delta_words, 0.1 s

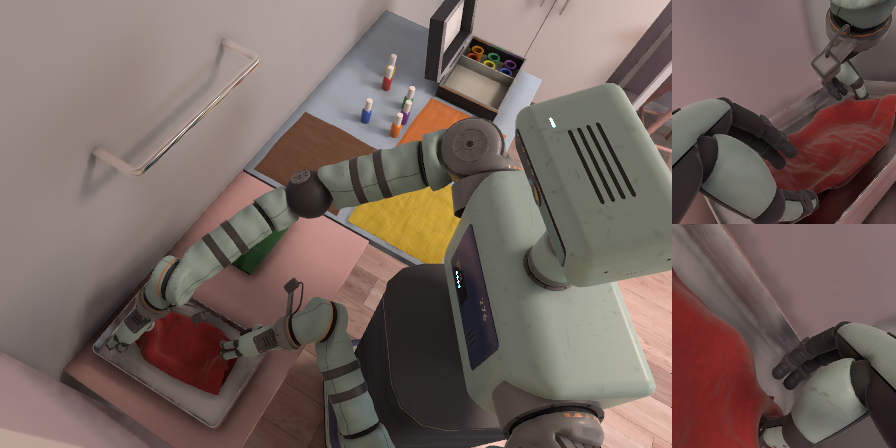R -307 946 273, -26 95 15, -67 -7 -74, 37, tips 13 15 105, 18 64 106, 4 64 105. L -103 910 260, -51 82 26, 73 26 63, 30, tips 12 -18 104, 18 -60 106, 3 -61 105. Base. Camera 969, 9 86 51, 99 -11 0

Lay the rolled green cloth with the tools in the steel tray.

R right 3 up 8 close 1t500500500i500500500m500500500 L open 1t500500500i500500500m500500500 B500500500
